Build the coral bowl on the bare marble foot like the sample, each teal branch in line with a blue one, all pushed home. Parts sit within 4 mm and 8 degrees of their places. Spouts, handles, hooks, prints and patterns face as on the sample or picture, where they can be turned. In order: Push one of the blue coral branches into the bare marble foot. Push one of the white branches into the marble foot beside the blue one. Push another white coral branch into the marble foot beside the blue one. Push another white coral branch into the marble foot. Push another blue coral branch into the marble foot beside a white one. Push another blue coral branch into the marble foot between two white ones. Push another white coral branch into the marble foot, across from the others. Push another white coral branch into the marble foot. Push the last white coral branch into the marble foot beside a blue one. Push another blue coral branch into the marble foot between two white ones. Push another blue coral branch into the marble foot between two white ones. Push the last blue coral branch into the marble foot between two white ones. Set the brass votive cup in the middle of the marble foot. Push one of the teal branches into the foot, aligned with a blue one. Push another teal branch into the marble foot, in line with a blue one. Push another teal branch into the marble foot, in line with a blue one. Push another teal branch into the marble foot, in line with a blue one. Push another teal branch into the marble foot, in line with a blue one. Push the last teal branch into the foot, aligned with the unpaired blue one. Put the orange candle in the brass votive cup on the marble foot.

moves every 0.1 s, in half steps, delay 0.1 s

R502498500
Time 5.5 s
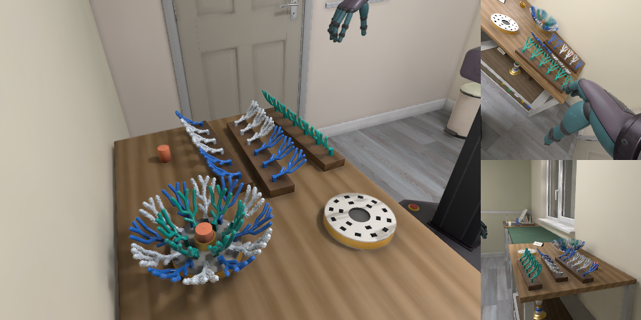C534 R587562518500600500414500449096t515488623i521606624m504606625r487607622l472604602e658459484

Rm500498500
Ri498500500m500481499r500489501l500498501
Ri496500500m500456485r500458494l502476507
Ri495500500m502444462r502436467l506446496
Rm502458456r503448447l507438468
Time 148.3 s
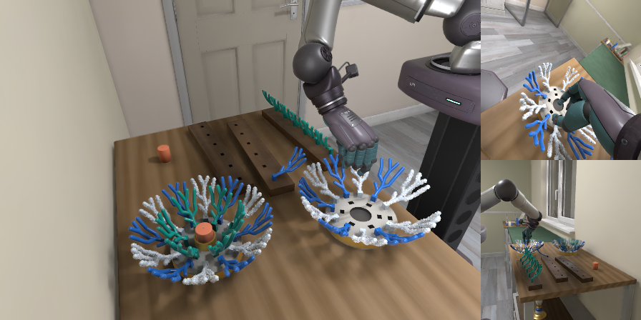C534 R549596388502600500559498419011t515528624i515565625m507544575r490540566l478539559e558512484

R365480556496540508500
R365504554498538508500
R371526552498534508500
R381542547500528508500
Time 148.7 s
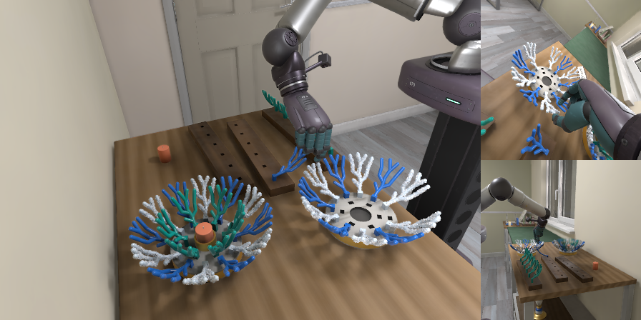C534 R528595396498600498541499409011t515528624i515565625m507544575r490540566l478539559e561513488

R399548541500520506500
R417550534500514504500
R439540526
R459532519500506502500
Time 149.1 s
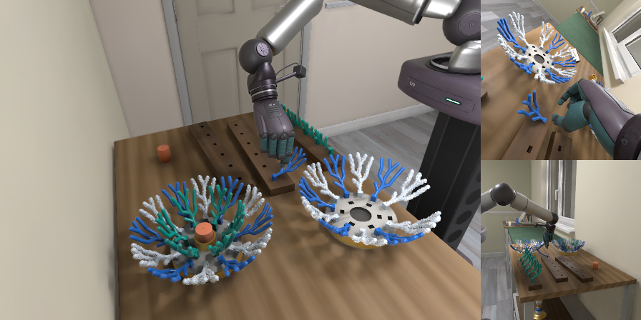C534 R513602401496600498532499405011t515528624i515565625m507544575r490540566l478539559e558519488

R476518511
hold
hold
hold
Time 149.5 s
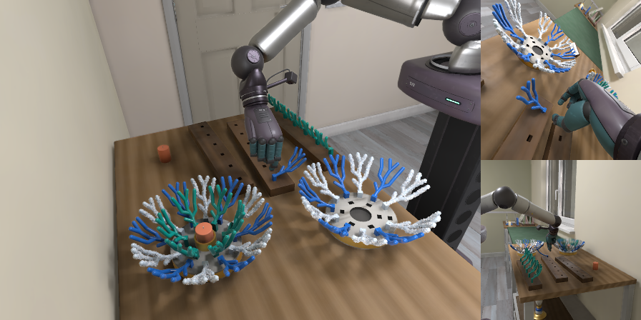C534 R509604403495600498531500405011t515528624i515565625m507544575r490540566l478539559e558521488

hold
R506506502
R510512504
R516526506e502518510
R518538507500498502500
R518546507
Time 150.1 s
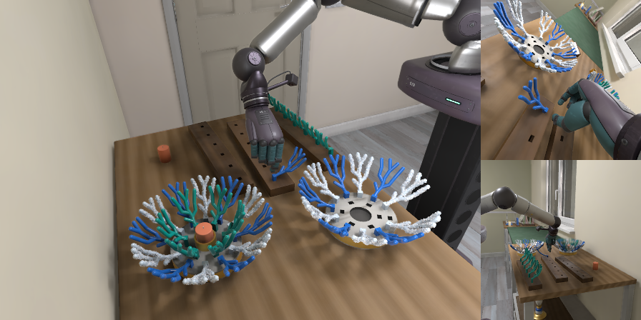C534 R511607403495600498531500405011t515528624i515565625m507544575r490540566l478539559e558523489

R514546508t500504500i500497500
R510538504
R506526502i500496500
R504514500t499503500i500496500
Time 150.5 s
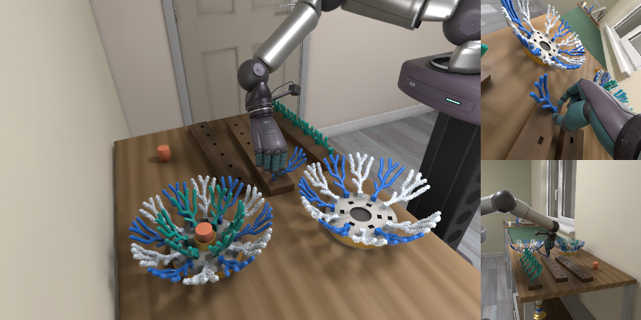C534 R513614404495600498531500405007t516531624i516562625m507544575r490540566l478539559e558526489

Rt499503500i500496500
R502502500i500496500
Rt500503500i500496500
Rt500503500i500501500
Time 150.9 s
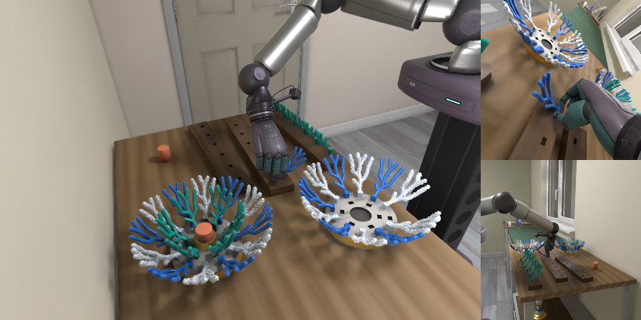C534 R513615404495600498531500405003t515534624i516559625m507544575r490540566l478539559e558527489

Rt500501500i500497499
Rt501506498i501492497m500500498r500500498l500500499
R502494500t501511496i502486495m500500497r500500497l501500497
R502486500t501513496i502486495m500500497
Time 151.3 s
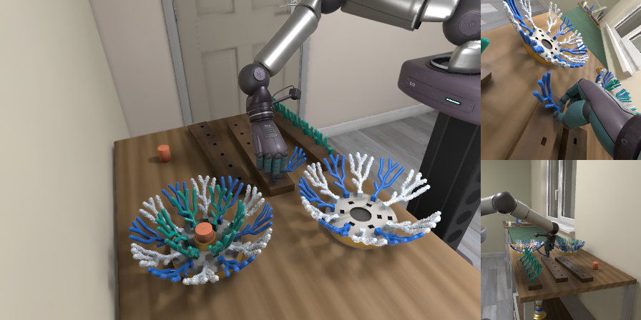C534 R513615404495600498531500405001t515535624i516558625m507544574r490540565l478539559e558527489

R502470500m500500497r500500497
R502454500m500500497r500500497l501500498
R506436498500502500500m500500497l500500498
R512420494m500500497r500500497l500500498
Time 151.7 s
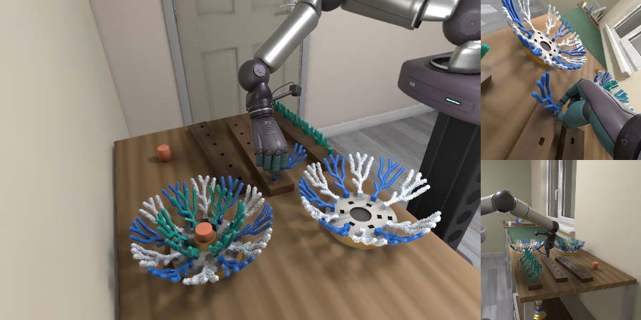C534 R513611404495600498531500405000t515536624i516557625m507544570r491540562l479539556e559523490

R528404483500506498500m500500497r500500497l500500498
R541394473500510498500e528426505
R565398458500520496500t502513496m500500497r499501497l500501498e534416501
R586410444500526494500e538408495
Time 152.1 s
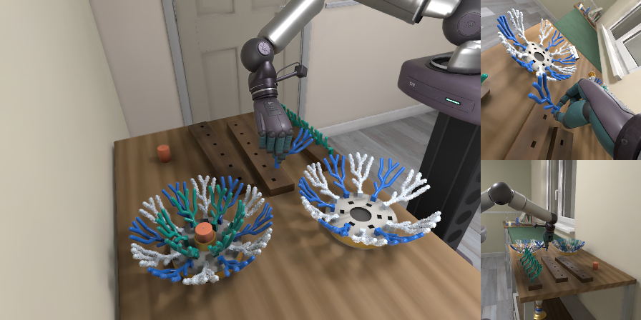C534 R516596402495600498528500404000t514536624i516557625m507544567r491540559l479540553e563512491

R610436427500536492500e539398481
R626462418500544490500m500501498r500501499l500501499
R638486412498550490500
R640504412498552488500
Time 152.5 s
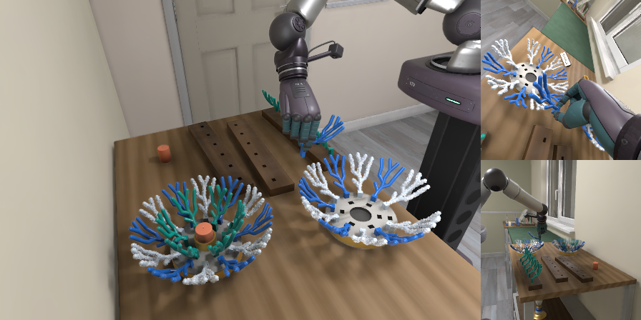C534 R533586391499600499509499400000t515536624i516557625m507545564r490541557l478541552e569495486

R632524416496550490500m500500499r500502499l500501499
R622542423496544490500
R608564431496534494500
R594578439496526496500
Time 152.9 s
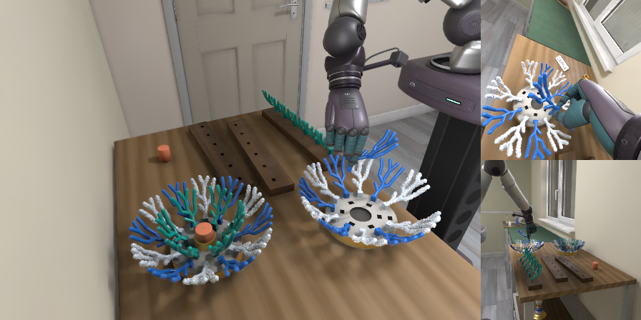C534 R554591377504600498483498402000t515536624i516557625m507545563r490543556l478542551e571479466

R581580450496518498500
R567576458498514498500
R551560471
R537544481500506500500
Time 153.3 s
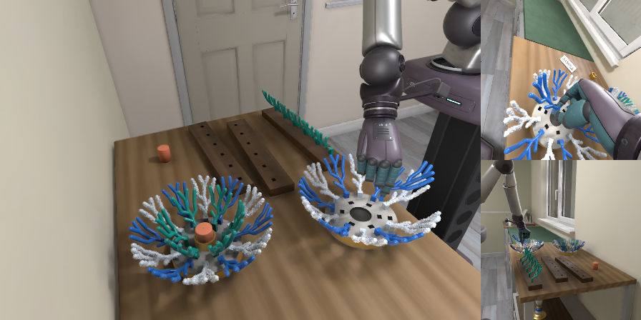C534 R566603369506600496473497404000t515536624i516557625m507545563r490543556l478542551e567478442

R522526489
R512512496
hold
hold
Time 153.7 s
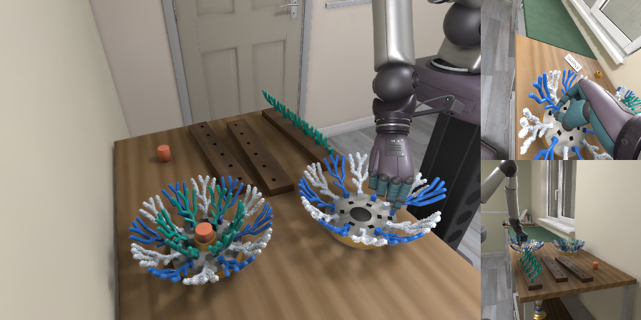C534 R570608367506600495471497404000t515536624i516557625m507545563r490543556l478542551e566479436

hold
R502502502502500500500
R500506502504500500500
R500510502504502500500
R500512502504502500500
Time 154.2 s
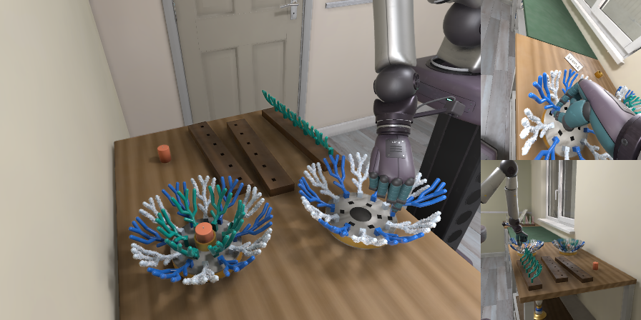C534 R570608367506600497471499404000t515536624i516557625m507545563r490543556l478542551e567479435

R502514502
R500514502
R502512502
R500508502
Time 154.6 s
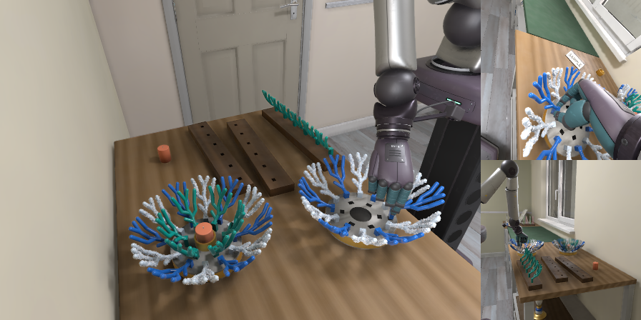C534 R570611367506600498470500405000t515536624i516557625m507545563r490543556l478542551e566480432

hold
hold
R502502502
hold
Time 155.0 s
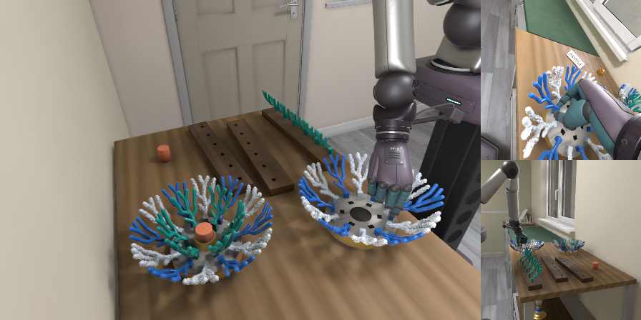C534 R570611367506600498470500405000t515536624i516557625m507545563r490543556l478542551e565480432

hold
R502506502t504519492i504481492
R502512502t504523490i504478490
R502520502t504524490i503476489
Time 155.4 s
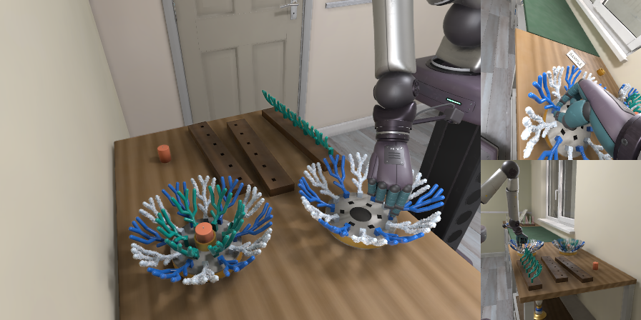C534 R569612367506600498470500405000t516537624i521557625m507545563r490543556l478542551e565481432

R504528504
R502534504t503522491
R502536504
R502534504
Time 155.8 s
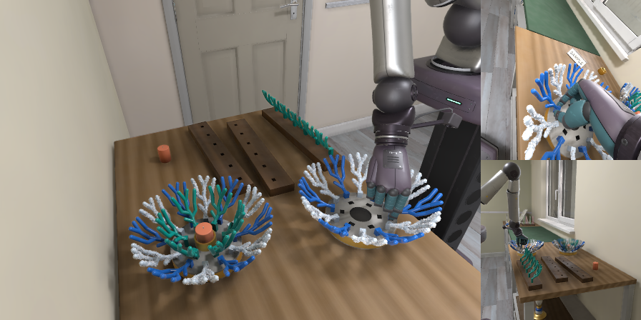C534 R570615367506600498470500405000t515537623i516557625m507545563r490543556l478542551e563484430

R504532504t503523490
hold
hold
hold
